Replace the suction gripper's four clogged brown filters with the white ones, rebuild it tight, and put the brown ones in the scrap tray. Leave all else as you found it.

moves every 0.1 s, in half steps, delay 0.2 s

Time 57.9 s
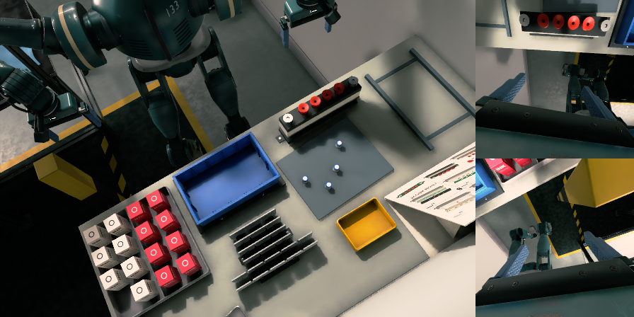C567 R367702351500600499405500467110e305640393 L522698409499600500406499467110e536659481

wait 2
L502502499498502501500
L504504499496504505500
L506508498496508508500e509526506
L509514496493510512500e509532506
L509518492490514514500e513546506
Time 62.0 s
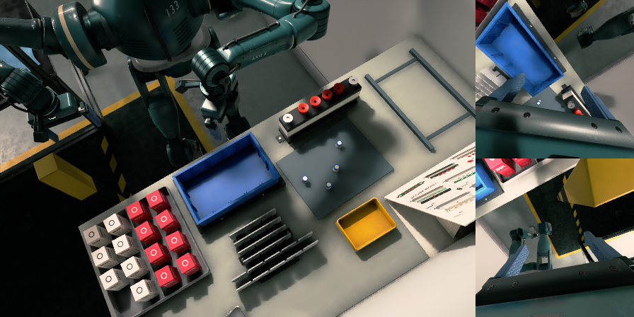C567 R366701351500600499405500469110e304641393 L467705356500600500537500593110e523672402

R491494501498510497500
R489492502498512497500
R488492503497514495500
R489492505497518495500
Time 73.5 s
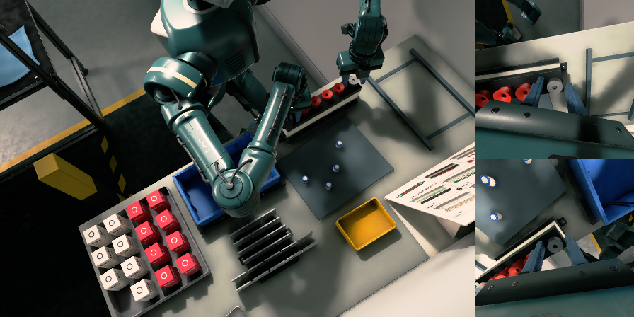C567 R509732366500600501401500488042e478679297 L556733393500600500599500511042e566688467

R500500500500500500462 L500500500500500500463
L500500500
R500500500
hold
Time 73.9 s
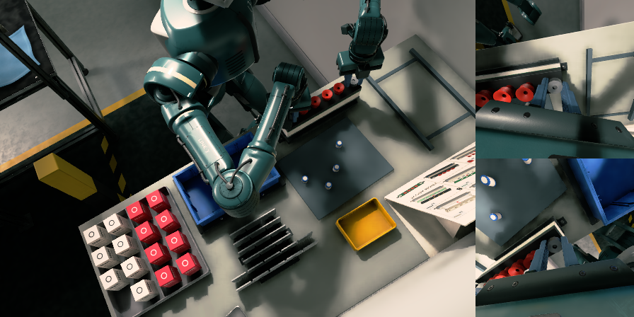C567 R509732366500600501401500488026e478679297 L556733393500600500599500511026e566688467

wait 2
R500500500500454500500 L500500500500456500500e500494502
R500500500500408500500 L500500500500412500500
R500500500500390500500 L500500500500394500500
R500500500500388498500 L500500500500392500500
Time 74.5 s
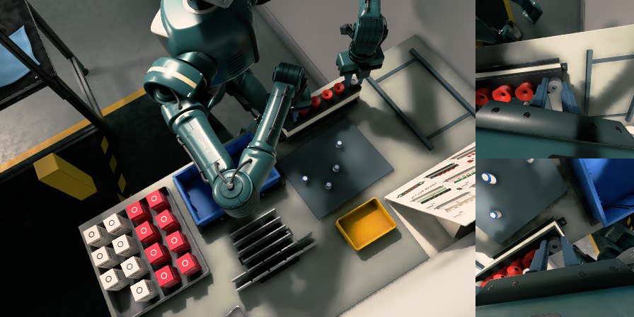C567 R509732366500600500406500467025e478680297 L556733393500600500595500532025e566687467

R500500500500388498500 L500500500500392500500e500490502
R500500500500388498500e500504500 L498500500500392500500
R500500500502388498500 L498500500500394500500
R500500500502386498500 L498500500500394500500
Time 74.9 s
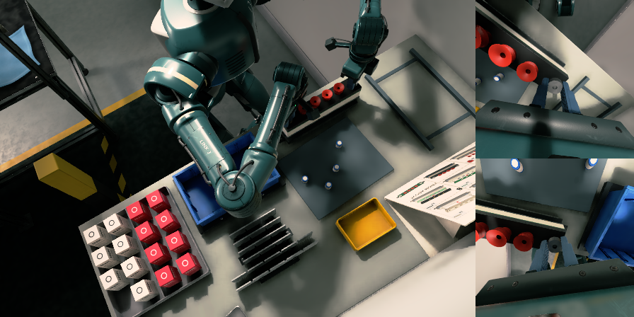C567 R509732366500600500451500413025e478682297 L556733393500600500552500585025e566686468

R500500500502388498500 L498500500500392500500
R500500500502388500500 L498500498500392500500
R500500500502388500500 L498500498500394500500e500496500
R500500500502388500500 L498500498498394500500
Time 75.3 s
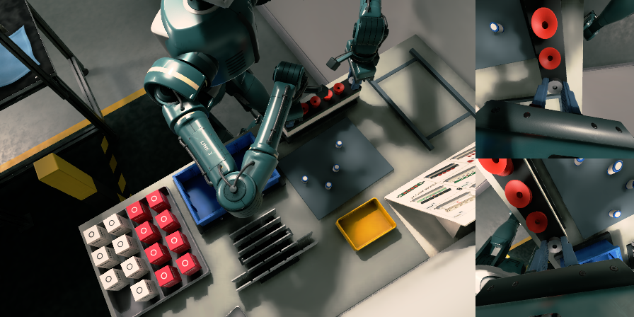C567 R509732366500600499541500409025e479685297 L556733393500600500466500594025e566686468

R500500500502388500500e500504500 L498500498500392500500
R500500500502388500500 L498500498500392500500
R500500500502388500500 L499500496498392498500e500490502
R500500500502388500500 L499500496500392498500
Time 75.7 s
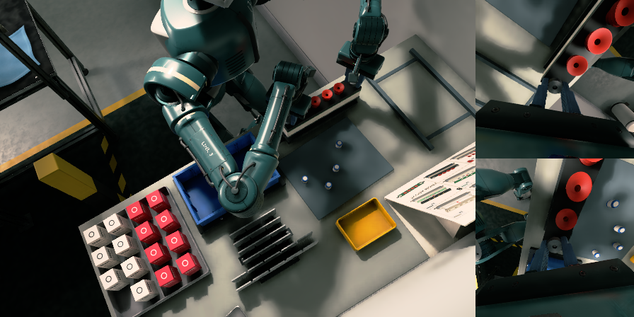C567 R509732366500600499595500468025e479686297 L556733394500600500409500542025e566685468

R500500500502388500500 L501500496500394500500
R500500500502388500500 L501500496498394500500
R500500500502388500500e500502500 L501500496498392498500
R500500500502386500500 L501500496498392498500
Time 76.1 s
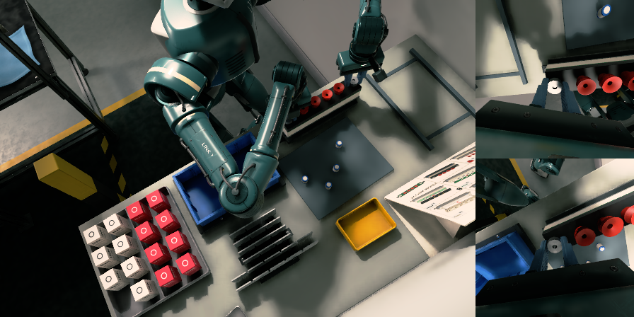C567 R508732366501600499588500548025e480689298 L556733394500600500406500465025e566684468

R500500500502386502500 L501500496498394498500e500490502
R500500500502388502500 L503498496500394498500
R502500500502388500500 L503498496500392498500
R502500500502388500500 L502498498500392498500
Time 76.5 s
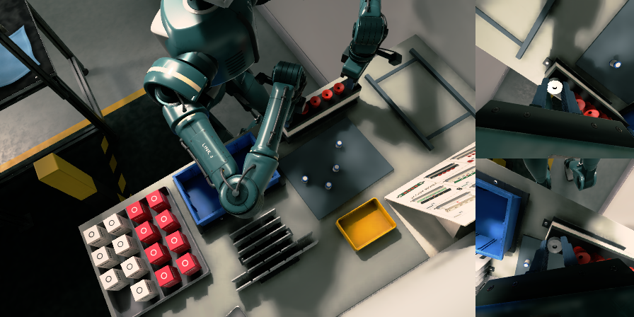C567 R508732365501600499533501594025e480689297 L556733393500600500450500414025e566683468

R502500500502388500500 L502498498500392498500e500490502
R502500500502396500500 L502498498500392498500
R502500500502434500500 L502498498500392498500
R502500500502474500511 L502498498500400498511
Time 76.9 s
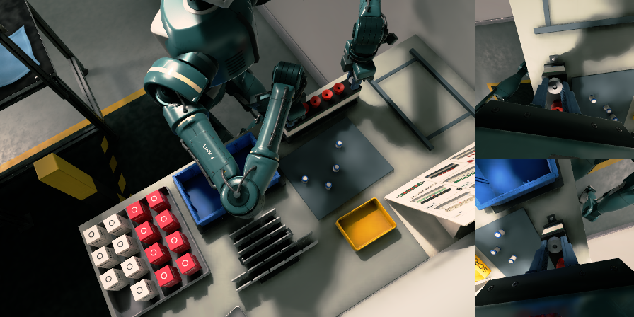C567 R508732365501600499453501588025e480691298 L555733393499600500526500404025e566682468

L502498498500438498500
R500500500 L502498500500476498500
hold
hold
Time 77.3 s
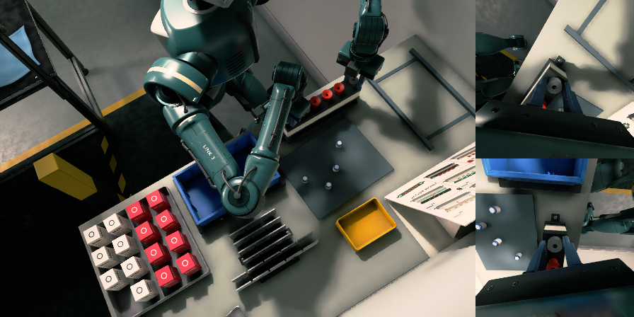C567 R509732365501600500429500570036e480692298 L556732393500600500581500441036e566681468

L500502500
hold
hold
hold
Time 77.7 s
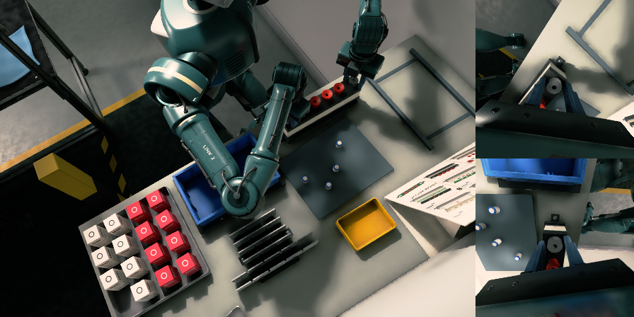C567 R509732365500600500429500570036e480692298 L556733393500600500581500442036e566681468

R500500500500548500500 L500500500500548500500e500496502
R500500500500594500500 L500500500500594500500
R500500500500612502500e500488500 L500500500500612500500
R500500500500612502500 L500500500502612500500
R500500500498614500500 L500500500502614500500
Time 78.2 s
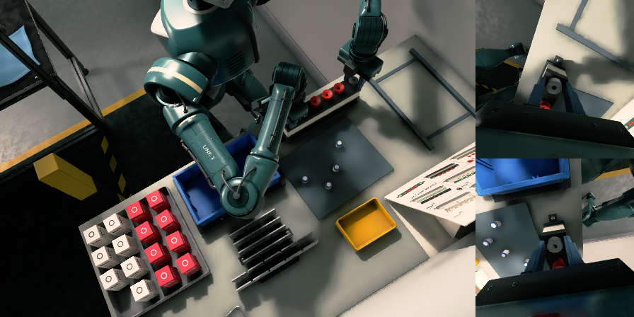C567 R508732365501600500466500594036e479691297 L556733393500600500549500413036e566682468

R500500500498614500500 L500500500500614500500e500502500
R500500500500614500500 L500500500500614500500
R500500500500612502500e500488498 L500500500500612500500
R500500500500612502500 L500500500502612500500
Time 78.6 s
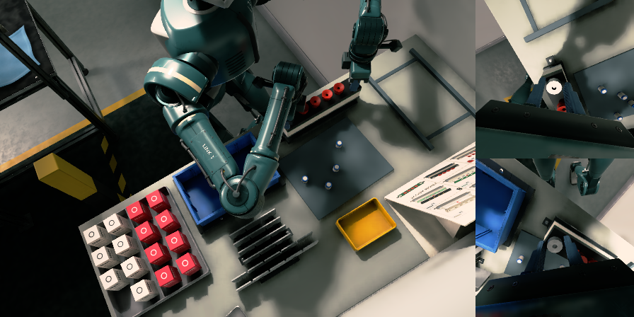C567 R509732365501600499537500593036e480690298 L556733393500600500478500402036e566683468

R500500500500614500500 L500500500500614500500
R500500500500614500500 L498500500500614500500
R500500500500614500500 L500500500500614500500e500502500
R500500500500614502500e498484500 L500500500502614500500
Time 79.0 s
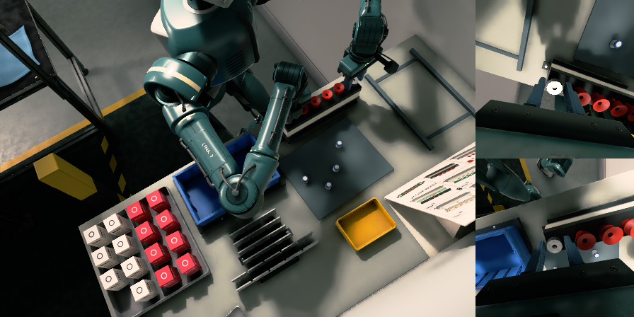C567 R508732365500600500597500524036e479688297 L556733393500600499408500460036e566684468

R500500500500612502500 L500500500502612500500
R500498500500612502500 L500500500500612500500
R500500500500614502500 L500500500500614500500
R500500500498614500500 L500500500500614500500e500502500
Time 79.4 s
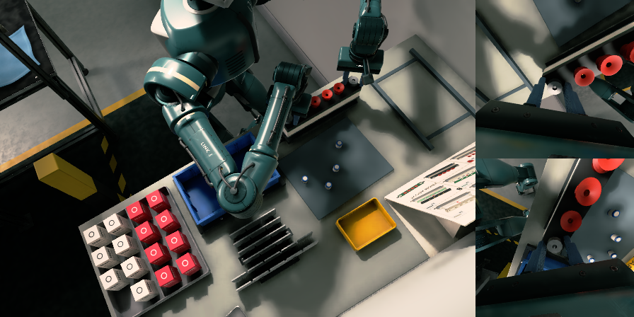C567 R509732366500600500583500445036e479685297 L556733393500600500409500541036e566685468

R500500500498614500500 L500500500500614500500
R500500500500612500500 L500500500500612500500
R500500500500614500500e496488499 L500500500500612500500e502500502
R500500500500614500500 L500500500500614500500
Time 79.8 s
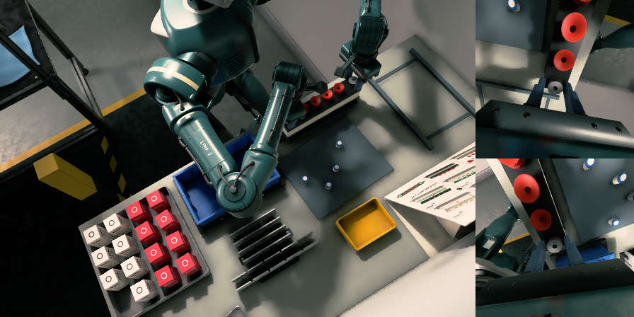C567 R509732366500600500525500403036e479684297 L556733393500600500460500592036e566686467

R500500500500612502500 L500500500500614500500
R500500500500614502500 L500500500500614500500
R500500500500614500500e496482499 L500500500500614500500e498498500
R500500500500612500500 L500500500500612500500
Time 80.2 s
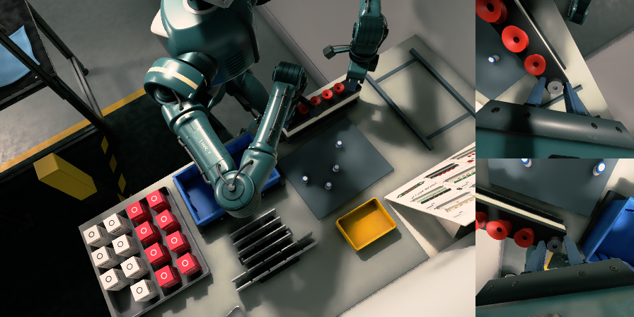C567 R509732366500600500436500423036e478681297 L556733393500600500551500586036e566687467

R500500500500604500500 L500500500500604500500
R500500500500568500500 L500500500500568500500
hold
hold
